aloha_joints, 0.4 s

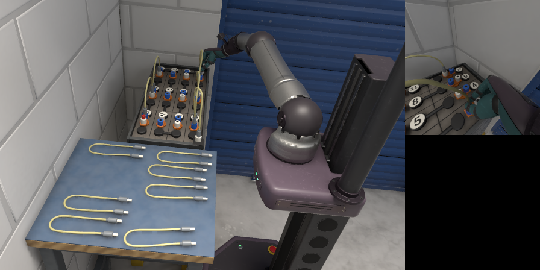R joints 75 81 -20 31 74 60 -43, 345 -685 70, 47 32 -83, 57 -82 1, 0, tips 17 36 125, 16 53 126, 6 44 65, -10 42 58, -21 41 53. Torso joints 716. Base. Camera 331 764 792, -1 -79 -61, -99 -5 9
[1.312, 1.408, -0.342, 0.533, 1.290, 1.051, -0.743, 0.00, 0.017, 0.036, 0.125, 0.016, 0.053, 0.126, 0.006, 0.044, 0.065, -0.010, 0.042, 0.058, -0.021, 0.041, 0.053, 0.716, 0.000, 0.000, 0.000]

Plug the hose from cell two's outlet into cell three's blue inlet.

[1.308, 1.399, -0.345, 0.542, 1.282, 1.051, -0.738, 0.01, 0.017, 0.059, 0.116, 0.020, 0.029, 0.116, 0.006, 0.045, 0.063, -0.010, 0.042, 0.057, -0.021, 0.042, 0.052, 0.717, 0.000, 0.000, 0.000]
